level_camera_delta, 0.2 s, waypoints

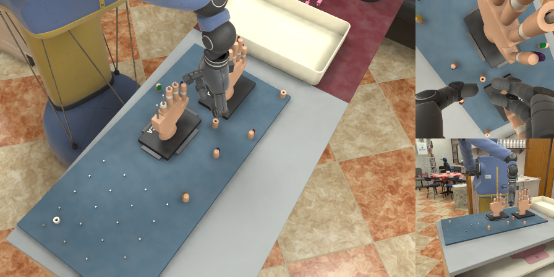R 65 963 699, -1 100 2, -37 -2 93, 21, tips 0 -23 158, 15 21 160, -15 21 160. Camera 1101, 5 85 52, 100 -6 0

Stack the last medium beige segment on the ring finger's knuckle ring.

R522566501497463499501t500500500i500500500m500501500
